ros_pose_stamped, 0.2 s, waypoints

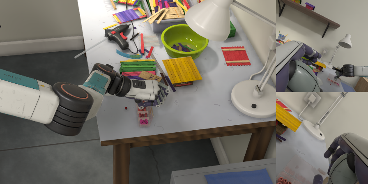R 613 -449 48, 27 -32 -91, 58 -70 42, 20, tips 17 20 105, 17 75 105, 7 36 86, -9 31 78, -18 32 70. L 393 65 221, -12 -96 -26, -92 20 -33, 93, tips 15 10 122, 21 -103 119, 4 -105 123, -13 -106 119, -28 -102 98. Camera -284 -943 1097, 60 38 -70, 57 -82 4
right_pose: {position: {x: 0.6130, y: -0.4491, z: 0.0477}, orientation: {x: 0.918, y: 0.333, z: 0.073, w: 0.202}}
right_gripper: {position: 0.0200}
right_thumb: {thumb_x: 0.0167, thumb_y: 0.0205, thumb_z: 0.1052}
right_index: {index_x: 0.0166, index_y: 0.0749, index_z: 0.1051}
right_middle: {middle_x: 0.0068, middle_y: 0.0361, middle_z: 0.0861}
right_ring: {ring_x: -0.0088, ring_y: 0.0312, ring_z: 0.0783}
right_little: {little_x: -0.0183, little_y: 0.0318, little_z: 0.0698}
left_pose: {position: {x: 0.3926, y: 0.0645, z: 0.2209}, orientation: {x: 0.415, y: -0.675, z: 0.477, w: 0.381}}
left_gripper: {position: 0.0931}
left_thumb: {thumb_x: 0.0150, thumb_y: 0.0098, thumb_z: 0.1220}
left_index: {index_x: 0.0213, index_y: -0.1034, index_z: 0.1191}
left_middle: {middle_x: 0.0040, middle_y: -0.1049, middle_z: 0.1229}
left_ring: {ring_x: -0.0126, ring_y: -0.1056, ring_z: 0.1194}
left_little: {little_x: -0.0284, little_y: -0.1015, little_z: 0.0984}

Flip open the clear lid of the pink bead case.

right_pose: {position: {x: 0.6083, y: -0.4448, z: 0.0491}, orientation: {x: 0.918, y: 0.333, z: 0.073, w: 0.202}}
right_gripper: {position: 0.0186}
right_thumb: {thumb_x: 0.0162, thumb_y: 0.0206, thumb_z: 0.1053}
right_index: {index_x: 0.0166, index_y: 0.0743, index_z: 0.1041}
right_middle: {middle_x: 0.0068, middle_y: 0.0362, middle_z: 0.0863}
right_ring: {ring_x: -0.0088, ring_y: 0.0311, ring_z: 0.0779}
right_little: {little_x: -0.0181, little_y: 0.0320, little_z: 0.0702}
left_pose: {position: {x: 0.3924, y: 0.0637, z: 0.2208}, orientation: {x: 0.415, y: -0.675, z: 0.477, w: 0.381}}
